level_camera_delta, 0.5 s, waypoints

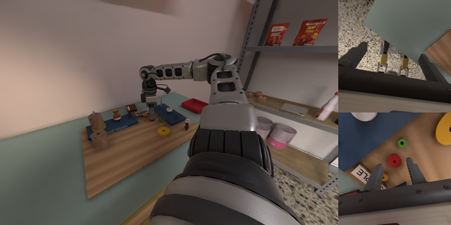R -91 303 511, -1 100 0, 23 0 -97, 50. L -390 61 -6, 0 100 0, 43 0 90, 110. Base. Head -65 30. Camera 347, 0 50 87, 100 0 0

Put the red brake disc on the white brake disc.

R500522500500500500500 B500500500
